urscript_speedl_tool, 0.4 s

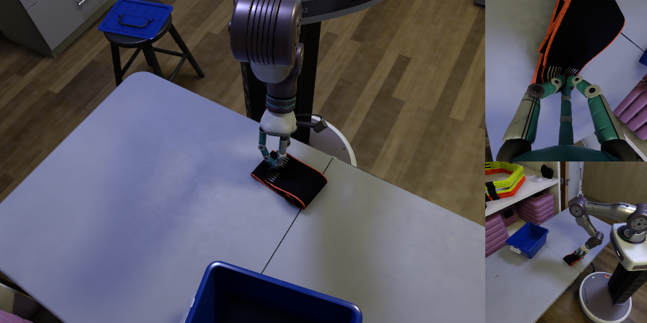R 9 762 471, -11 88 -45, -64 -41 -65, 0, tips 0 -7 124, 6 3 125, -5 3 124. Camera 799, -7 85 53, 100 8 0

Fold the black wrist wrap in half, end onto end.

speedl(in_tool([-0.006, 0.000, -0.001, 0.00, -0.01, 0.02]), a=5)
rq_move(252)
set_thumb([0.000, -0.010, 0.005])
set_index([0.012, 0.007, 0.010])
set_middle([-0.012, 0.007, 0.010])
